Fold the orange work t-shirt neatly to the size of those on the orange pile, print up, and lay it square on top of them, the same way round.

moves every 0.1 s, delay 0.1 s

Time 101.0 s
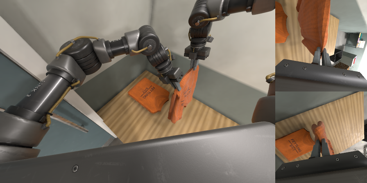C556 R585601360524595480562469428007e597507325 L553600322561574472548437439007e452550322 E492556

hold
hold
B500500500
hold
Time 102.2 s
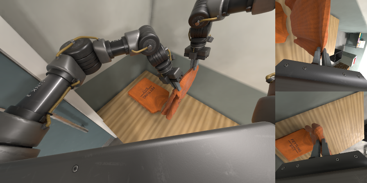C556 R585601360524595480562469428007e596507326 L553600322561574472548437439007e451550323 E492556

hold
R500500499 L500500499
R500504499e500505500 L500504499e500505500
R500512500e500513500 L499512500e500513500
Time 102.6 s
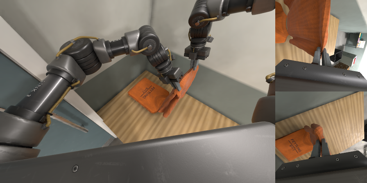C556 R585601360524595480562469428007e596507326 L553600322561574472548438439007e451550323 E492556

R500521500e500520500 L499521500e500521500
R500526501e500524501 L500526501e500524500
R500526500e500525501 L500526500e500525500
R500524500e500524501 L500524500e500524500
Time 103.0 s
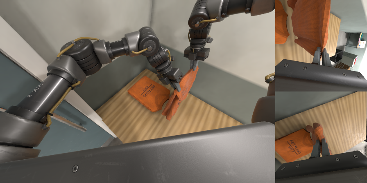C556 R585602360524595480562469428007e596508326 L553602322560574472548437439007e451551323 E492556

R500521499e500521500 L499520499e500522500
R499514499e499517498 L499514499e500516500
hold
hold
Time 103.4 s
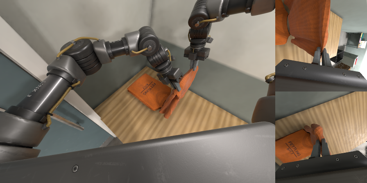C556 R585601360524595480562469428007e596507326 L553600322560574472548437439007e451550323 E492556

hold
hold
hold
hold
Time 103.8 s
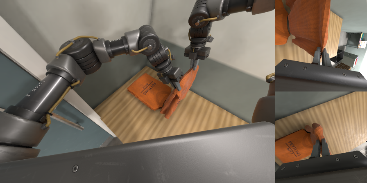C556 R585601360524595480562469428007e596507326 L553600322560574472548438439007e451550323 E492556

hold
R500500500
hold
hold
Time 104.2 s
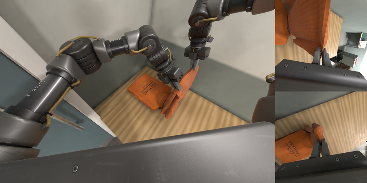C556 R585601360524595480562469428007e596507326 L553600322560574472548437439007e451550323 E492556

hold
R498501502 L497501502
R495502504501500501500 L495503503500500501500
R492504506 L492505506501500502500
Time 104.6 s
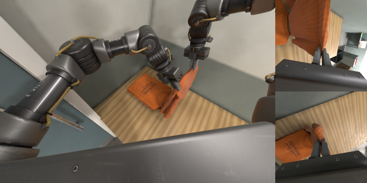C556 R584601361523595480562470427007e595508326 L552601323560575472548438439007e451550323 E492556

R490506507502500501500 L489506508502500502500
R487509510503499502500 L486508510502500503500
R485510512503499502500 L484510511501500503500
R483511514503500502500 L483511513502500504500
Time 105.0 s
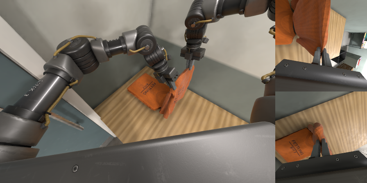C556 R580604365521596483563473427007e594510328 L548604326558577473550441437007e449550324 E492556

R482513514503500502500 L482513514502500504500
R482514514504500503500 L481513514502500504500
R483514513504500503500 L482514513502500504500
R483513514504499502500 L483514513503500504500
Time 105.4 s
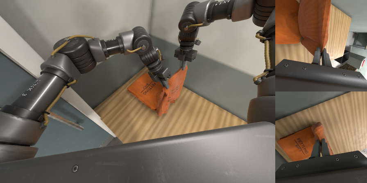C556 R573610370518598487563479426007e590514331 L540609332553581475553445435007e447550324 E492556

R484514514504499502500 L483515513503501504500
R484515514504500502500 L482515514503501504500
R484515514504500502500 L483515514502500504500
R483515514504499502500 L483515513502500505500
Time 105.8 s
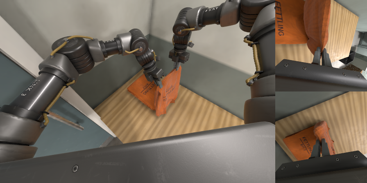C556 R566616376515599492564484425007e586518334 L533615338549585478555451433007e445550324 E492556

R484515513503499502500 L483516513502500505500
R484516513504500502500 L484516513503500504500
R485516513504500502500 L484517513503500504500
R484516513504500502500 L483517513503500504500
